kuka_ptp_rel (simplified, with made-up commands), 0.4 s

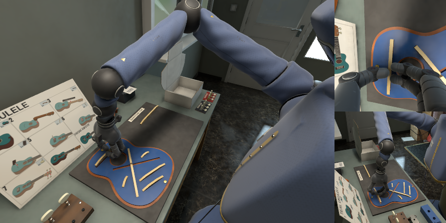R joints 114 -7 -106 99 -67 12 2, 634 288 38, 14 4 -99, -96 -25 -15, 1, tips 0 -14 158, 15 10 159, -15 10 160. Torso joints 509. Base. Camera 171 483 625, 49 -62 -62, -76 -65 6

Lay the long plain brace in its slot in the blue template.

PTP_REL {A1 -0.27, A2 -0.61, A3 -0.18, A4 -1.78, A5 -0.67, A6 2.34, A7 -1.31}
GRIP(0.0)
